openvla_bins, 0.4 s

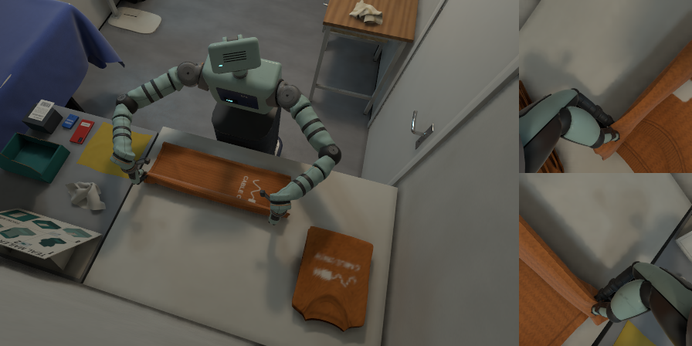R -518 11 1363, 15 -13 98, -24 96 16, 0, tips 12 30 105, 18 41 105, 3 42 105. L 67 171 1294, 15 -13 98, 24 -96 -16, 0, tips 13 -31 105, 18 -42 105, 3 -42 106. Base. Camera 1315, 1 -42 -91

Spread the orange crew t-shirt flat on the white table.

124 146 131 133 129 128 0 128 128 128 128 128 128 128 128 128 124 145 131 131 129 128 0 128 128 128 128 128 128 128 128 128 128 128 128
